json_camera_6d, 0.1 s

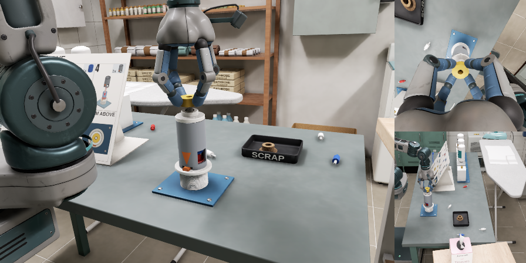R -15 -69 584, 5 94 33, -80 24 -55, 33, tips 0 -25 157, 26 0 157, 0 26 157, -26 0 157. Base. Camera 328, -5 -94 -33
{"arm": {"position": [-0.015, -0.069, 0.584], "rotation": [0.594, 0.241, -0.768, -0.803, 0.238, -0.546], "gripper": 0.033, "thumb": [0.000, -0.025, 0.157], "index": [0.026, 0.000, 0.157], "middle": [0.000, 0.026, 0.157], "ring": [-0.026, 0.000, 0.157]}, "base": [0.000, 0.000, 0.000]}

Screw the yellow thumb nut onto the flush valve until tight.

{"arm": {"position": [-0.015, -0.067, 0.585], "rotation": [0.594, 0.241, -0.768, -0.803, 0.239, -0.546], "gripper": 0.018, "thumb": [0.000, -0.012, 0.151], "index": [0.005, 0.001, 0.147], "middle": [0.000, 0.004, 0.146], "ring": [-0.004, 0.000, 0.146]}, "base": [0.000, 0.000, 0.000]}
